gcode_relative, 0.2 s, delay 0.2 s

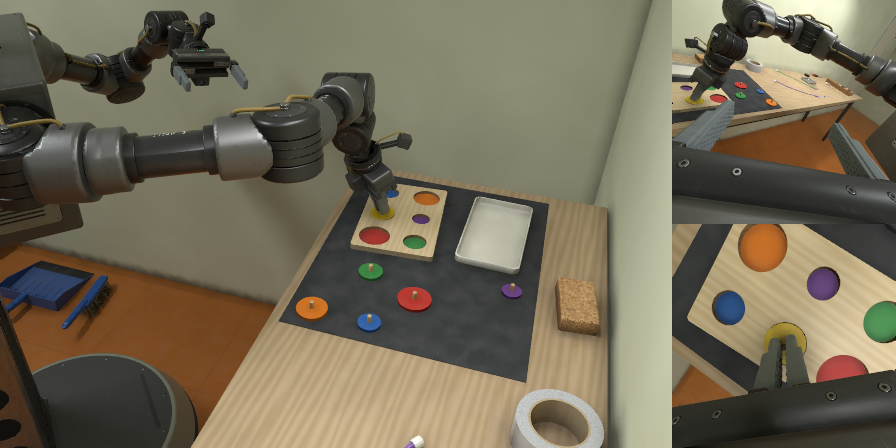R 692 -225 29, 35 3 -94, 6 -100 -1, 7. L 450 53 232, 1 -100 -10, -99 -3 16, 110. Camera 110 -1174 778, 37 73 -58, 90 -44 1

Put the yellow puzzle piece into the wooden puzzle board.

T1 G91 G1 X0.0 Y0.0 Z0.0 A0.0 B0.0 C0.0 S29.5
